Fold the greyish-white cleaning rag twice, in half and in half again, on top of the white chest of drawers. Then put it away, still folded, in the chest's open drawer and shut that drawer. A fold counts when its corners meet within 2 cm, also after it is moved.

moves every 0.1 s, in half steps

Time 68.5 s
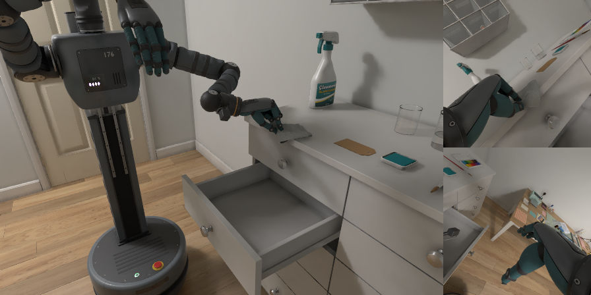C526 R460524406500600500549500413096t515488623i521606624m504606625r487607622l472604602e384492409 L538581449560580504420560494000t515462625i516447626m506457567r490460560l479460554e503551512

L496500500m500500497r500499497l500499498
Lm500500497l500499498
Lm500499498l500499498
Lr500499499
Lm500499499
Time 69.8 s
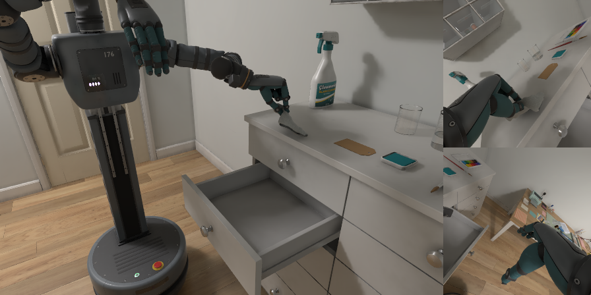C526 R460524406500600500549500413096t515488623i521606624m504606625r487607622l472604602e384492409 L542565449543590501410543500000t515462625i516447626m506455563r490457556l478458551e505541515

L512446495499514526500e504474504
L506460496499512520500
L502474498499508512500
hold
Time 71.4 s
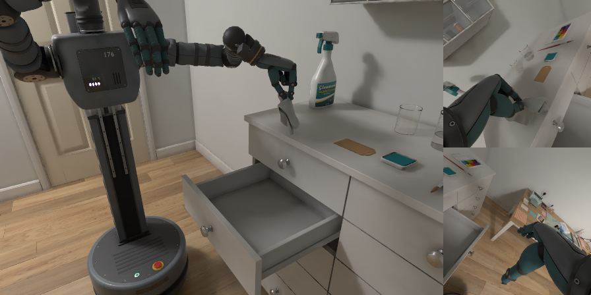C526 R460524406500600500549500413096t515488623i521606624m504606625r487607622l472604602e384492409 L544556448527596497404528508000t515462625i516447626m506455563r490457556l478458551e505537516

hold
hold
hold
L489500487500506500500
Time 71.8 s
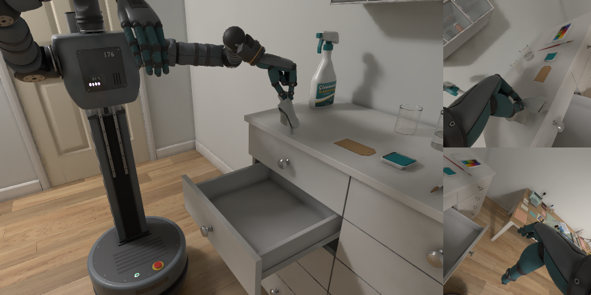C526 R460524406500600500549500413096t515488623i521606624m504606625r487607622l472604602e384492409 L544556448527596497404527508000t515462625i516447626m506455563r490457556l478458551e505537516

L479502471500512500500
L466502450500520500500
L457506434500528500500
L460520428500532500500
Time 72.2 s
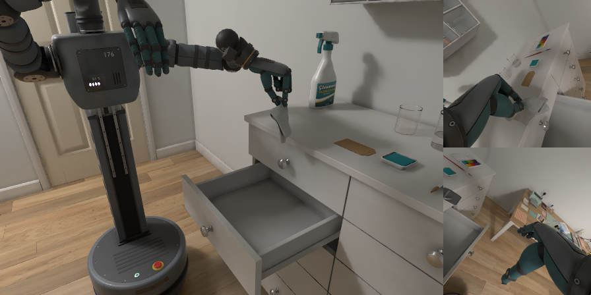C526 R460524406500600500549500413096t515488623i521606624m504606625r487607622l472604602e384492409 L536558435526596493407527525000t515462625i516447626m506455563r490457556l478458551e506539510

L471536431500534500500
L485556439500534500500
L497570448500532500500
L504576452498532500500
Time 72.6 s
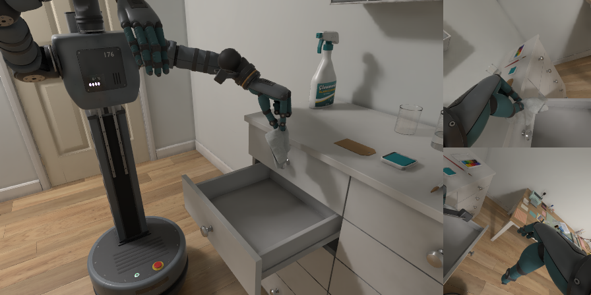C526 R460524406500600500549500413096t515488623i521606624m504606625r487607622l472604602e384492409 L534571421523596487416527548000t515462625i516447626m506455563r490457556l478458551e505544506

L506578450498532498500
L506578450498530498500e493522486
L506580452498530500500
L506580462498528498500
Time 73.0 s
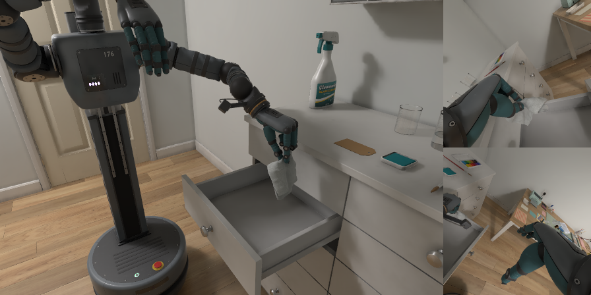C526 R460524406500600500549500413096t515488623i521606624m504606625r487607622l472604602e384492409 L536589410520596481430527566000t515462625i516447626m506455563r490457556l478458551e503549504

L505586472498522498500
L505590486496516496500
L506592496494512494500
L506594500494510496500
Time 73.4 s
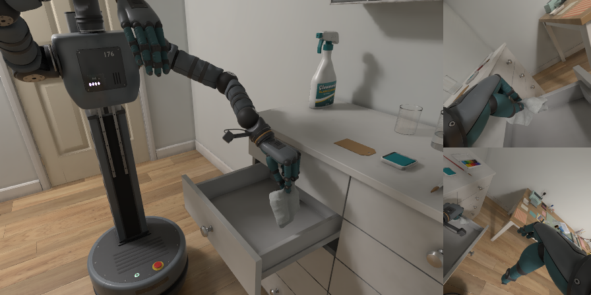C526 R460524406500600500549500413096t515488623i521606624m504606625r487607622l472604602e384492409 L537610406520595476439531573000t515462625i516447626m506455563r490457556l478458551e500557501

L504592500494508496500
L494588510492506492500
L479584527487504489500
L464574546485502489500
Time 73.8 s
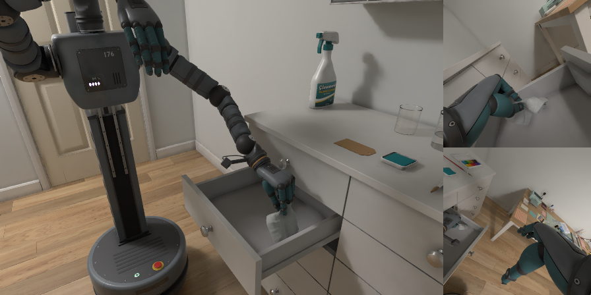C526 R460524406500600500549500413096t515488623i521606624m504606625r487607622l472604602e384492409 L535629410524592468444540573000t515462625i516447626m506455563r490457556l478458551e493569502

L455562558488500491500
L451552564492500492500
L451550564e440544551
L461544556e450532538
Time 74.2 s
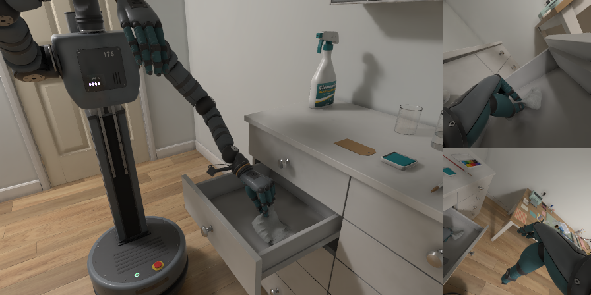C526 R460524406500600500549500413096t515488623i521606624m504606625r487607622l472604602e384492409 L525641423527589463446546571000t515462625i516447626m506455563r490457556l478458551e479582515

L468536544500500498500e455524526
L475528531
L483520521
L490510510
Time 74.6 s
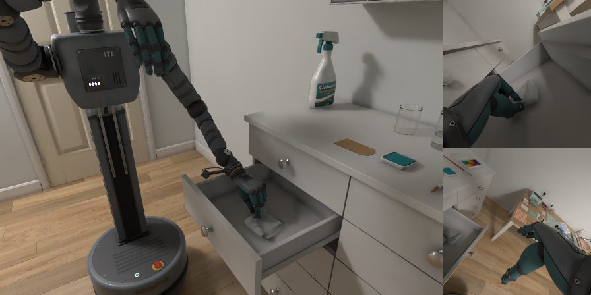C526 R460524406500600500549500413096t515488623i521606624m504606625r487607622l472604602e384492409 L520647429528589463446546571000t515462625i516447626m506455563r490457556l478458551e470586519

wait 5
L500498500
hold
hold
hold
L500496500t502481493i503517493m500500501r500500501l500500501
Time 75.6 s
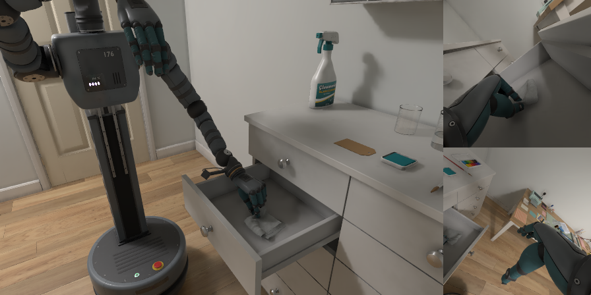C526 R460524406500600500549500413096t515488623i521606624m504606625r487607622l472604602e385492409 L521647429528589463446546571000t515462625i516447626m506455563r490457556l478458551e470587519

L500494498t501493496i501505497m500501505r500501504
L500494496t500507499i499491500m500501509r500502508l501501504
L500496496t499512499i497486499m500499507r500501506l501502505
L500496496t500513500i498484500m500500506r500500503
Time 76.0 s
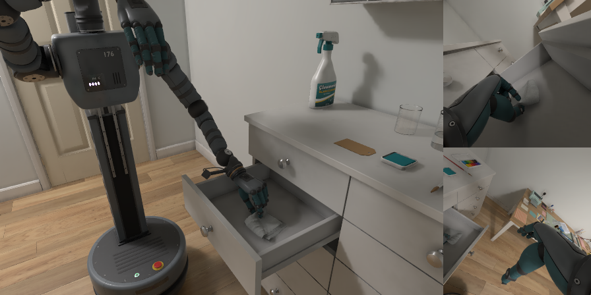C526 R460524406500600500549500413096t515488623i521606624m504606625r487607622l472604602e385492409 L521646428528589463446546571008t515470624i516438625m506455571r490459563l478460556e471586519

L500496498t500507500i499491500r500500502
L502496498i499498500r500500502l500500502
L500494498i500501500
L496486504r500501501l500500502
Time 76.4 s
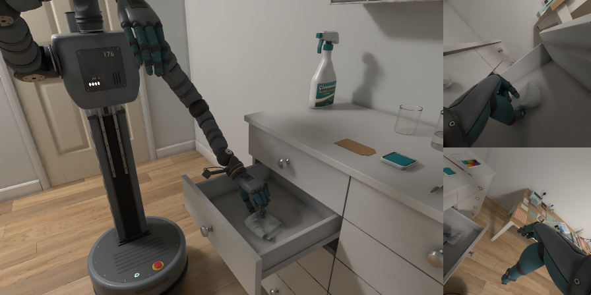C526 R460524406500600500549500413096t515488623i521606624m504606625r487607622l472604602e384492409 L522645428528589463446546571014t515474624i515433625m506456574r490459565l478460558e472586519

L492476508r500501501
L489466513500498500500
L485454515502496502500
L477442511508490508500l501501501
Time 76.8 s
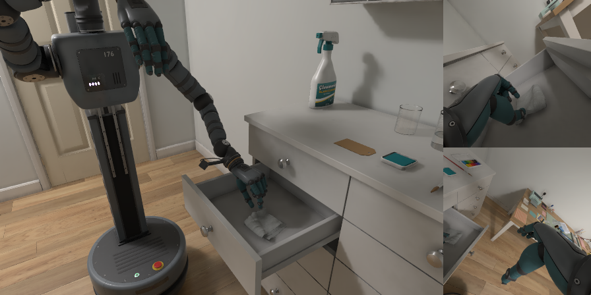C526 R460524406500600500549500413096t515488623i521606624m504606625r487607622l472604602e384492409 L519636431527590465444544570014t515474624i515433625m506456574r490460566l478460559e477581525

L468434508515482513500
L460434504517478517500e544462494
L452438498517478517500
L435446487515480511500
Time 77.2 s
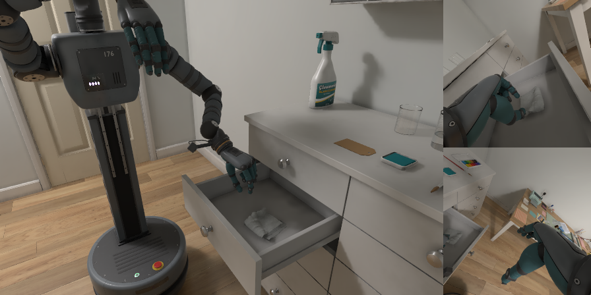C526 R460524406500600500549500413096t515488623i521606624m504606625r487607622l472604602e384492408 L509623431521596480429529564014t515474624i515433625m506456574r490460566l479461560e485573525

L419454478508482508500
L413460472504482506500
L415462472504482504500
L419464474504484504500e462538426
